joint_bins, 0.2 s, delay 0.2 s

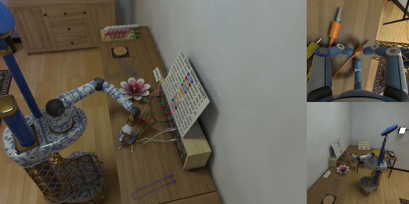R joints -24 94 -76 94 60 75 152, 389 -240 13, -51 -25 -83, -75 60 28, 28, tips 0 -22 132, 19 11 133, -18 11 132. Torso joints 589. Base. Camera 49 -1073 1430, 38 56 -74, 86 -51 5

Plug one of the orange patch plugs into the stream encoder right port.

129 129 129 126 129 127 129 51 128 128 128 128 128 128 128 128 128 128 128 128 128
